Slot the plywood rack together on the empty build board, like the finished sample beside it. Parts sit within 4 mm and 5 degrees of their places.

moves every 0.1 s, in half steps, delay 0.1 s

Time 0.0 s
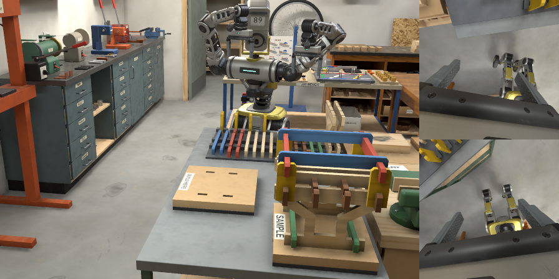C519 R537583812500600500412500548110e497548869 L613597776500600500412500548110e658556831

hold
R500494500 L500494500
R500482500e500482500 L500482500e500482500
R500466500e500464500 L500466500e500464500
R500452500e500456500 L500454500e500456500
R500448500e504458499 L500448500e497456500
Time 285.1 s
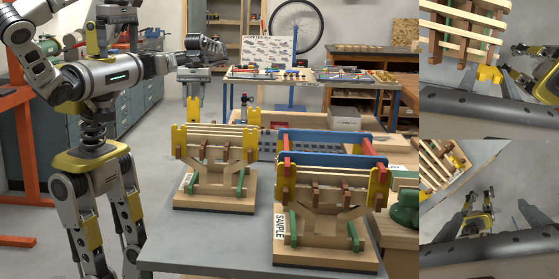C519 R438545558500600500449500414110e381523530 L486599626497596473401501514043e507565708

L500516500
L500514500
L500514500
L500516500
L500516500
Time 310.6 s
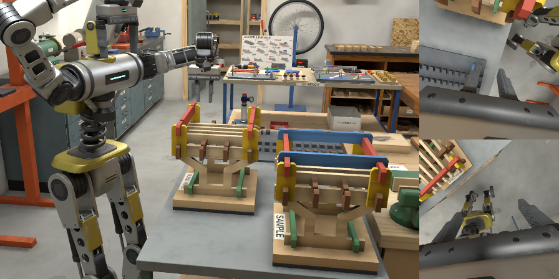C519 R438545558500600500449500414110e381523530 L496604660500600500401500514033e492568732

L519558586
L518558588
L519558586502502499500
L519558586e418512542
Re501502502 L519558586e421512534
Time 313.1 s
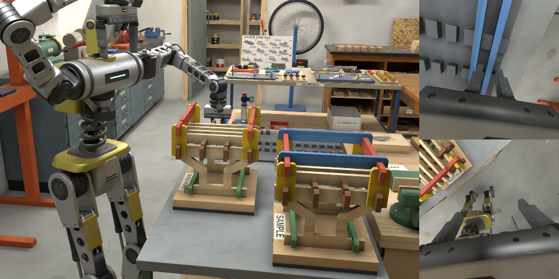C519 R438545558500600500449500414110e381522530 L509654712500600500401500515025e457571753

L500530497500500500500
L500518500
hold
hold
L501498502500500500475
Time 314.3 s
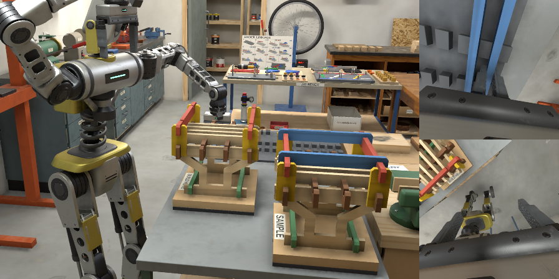C519 R438545558500600500449500414110e381522530 L508659710499600500401499514011e459571753

L500420466500490500500e491504505
L499418440500480500500e513510497
L500420426500476500500e533508490
L497426420500474500500e549504484
L499428419500474500500
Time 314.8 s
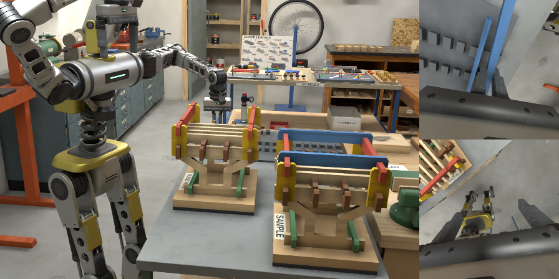C519 R438545558500600500450500414110e381522529 L508640699500600500400500502011e461573752

L499426419498474501500
L499426419498474501500
L499426419500474500500
L500426418500474500500
L497428418498472501500
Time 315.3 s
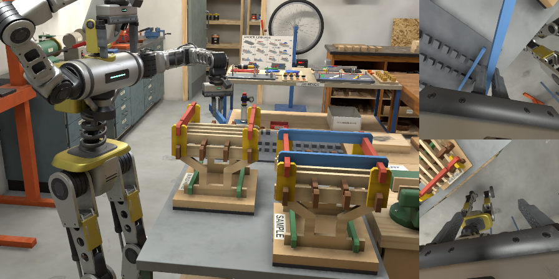C519 R438545558500600500449500414110e381522529 L507617675500600500403500475011e484570740

L498432415498472501500
L499438411500470500500e569464424
L498446406500470500500
L497452402500468500500
L497454399500468500500
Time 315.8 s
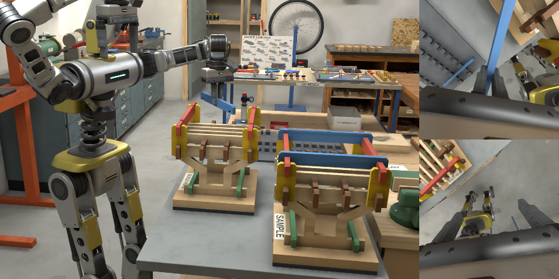C519 R438545558500600500449500414110e381522530 L507600650500600501414500450011e502561717

L499456401499468498500
L499458401497466500500
L499460398497466500500e517458403
L498472393500466500500
L497488392500466500500
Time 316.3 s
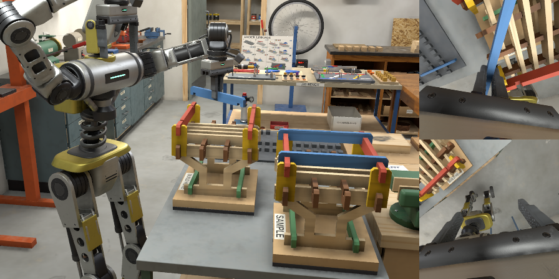C519 R438544558500600500449500414110e381522529 L506589622500600500434500425011e508550689

L498498391499466498500
L499500392499464498500
L498500391499464498500
L500500389499464498500e472488394
L500500389499466498500e462490395
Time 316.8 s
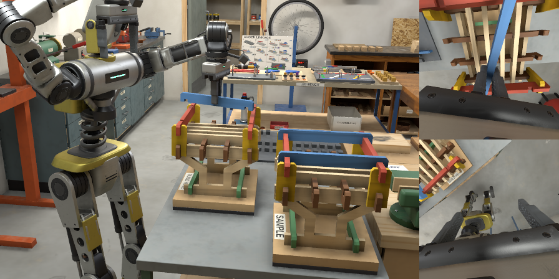C519 R438545558500600500449500414110e381522529 L505587595500600501459500409011e506547666

L499502395497468500500e458500396
L500512421499474498500e463508421
L501522452499484498500e478510453
L503516479499492498500
hold
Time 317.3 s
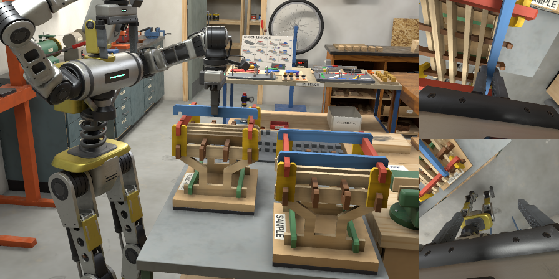C519 R438545558500600500449500414110e381522529 L504590572500600500484500401011e496547642

hold
hold
L500504500500502503500
L498508501
L498510501500500503500
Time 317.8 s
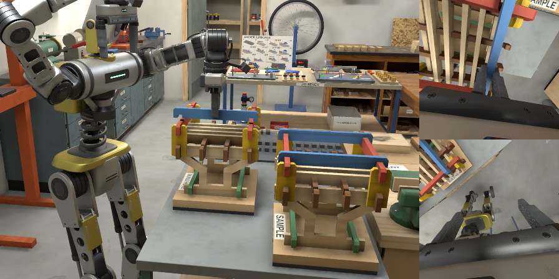C519 R438545558500600500449500414110e381522529 L504591571499600500485500401011e496548642

L500510500
L500510500500500503500
L501510502501500504500
L500510500
L500512500
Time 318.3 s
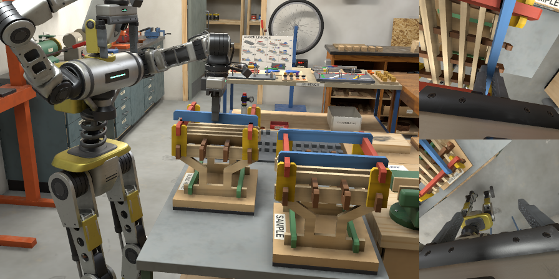C519 R438545558500600500449500414110e381522529 L504594571497600500485500401011e497550642

L503512500500500503500
L506510500
L506506500
L506506500500500497500
L504506499500500494500
